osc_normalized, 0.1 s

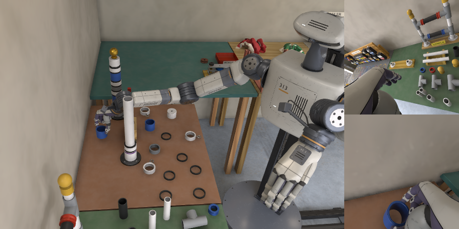R 611 -647 67, 24 2 -97, 15 -99 1, 29, tips 15 16 125, 15 77 126, 6 44 66, -9 41 58, -21 40 53. L 589 209 415, 0 0 -100, -100 0 0, 96, tips 15 12 123, 21 -106 124, 4 -106 125, -13 -107 122, -28 -104 102. Camera 1148 368 1015, -56 -56 -61, -73 68 5

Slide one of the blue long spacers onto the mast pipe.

[-0.003, 0.046, 0.139, 0.005, -0.006, 0.040, 0.69, 0.000, 0.000, 0.000, 0.000, 0.000, 0.000, 0.000, 0.006, -0.005, 0.000, 0.000, 0.000, 0.000, 0.000, 0.000, 0.000, 0.000, 0.000, 0.000, 0.000, 0.000, -1.00, 0.000, 0.000, 0.000, 0.000, 0.000, 0.000, 0.000, 0.000, 0.000, 0.000, 0.000, 0.000, 0.000, 0.000, 0.000]
